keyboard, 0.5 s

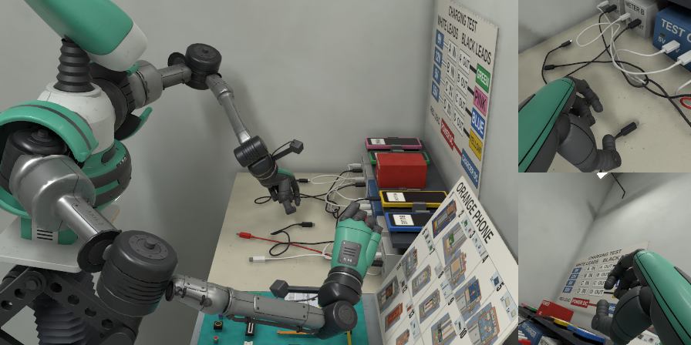R 168 532 1079, 30 19 93, 15 -98 15, 7, tips 17 31 106, 18 63 107, 6 43 74, -10 40 66, -21 39 60. L 80 674 1462, 35 92 -16, -25 -7 -97, 21, tips 17 -22 106, 17 -72 108, 7 -44 74, -10 -40 66, -21 -39 59. Base. Camera 714, -1 36 93, 100 2 0

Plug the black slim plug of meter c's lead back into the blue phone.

L> d7 f34 s8 i7 q10 l1 x11 thumb 0 -4 0 index 1 6 0
